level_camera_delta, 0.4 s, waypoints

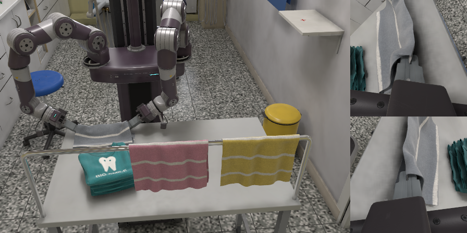R -427 863 1157, 86 49 -13, 31 -71 -63, 2. L -215 865 1179, -82 50 -27, 20 70 68, 3. Base. Camera 1696, -1 57 82, 100 1 0

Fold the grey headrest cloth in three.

R499497497500500501516 L502496497500500499519
